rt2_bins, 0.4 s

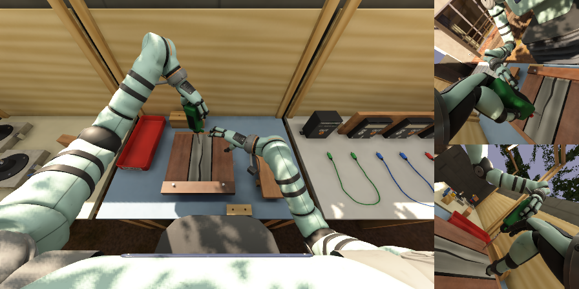R 412 -7 1016, 32 55 -77, 39 66 64, 75, tips 13 -5 104, 18 83 105, 3 83 105. L 462 77 1105, -2 1 -100, 44 90 0, 36, tips 13 -14 105, 17 -62 105, 3 -63 105. Base. Head 0 52. Camera 90 -1 1456, 58 0 -81, 0 -100 0

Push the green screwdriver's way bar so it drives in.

0 131 131 127 128 128 128 18 128 128 128 128 128 128 128 128 128 129 128 128 128 128 128 189 128 128 128 128 128 128 128 128 128 128 128 128 128 128
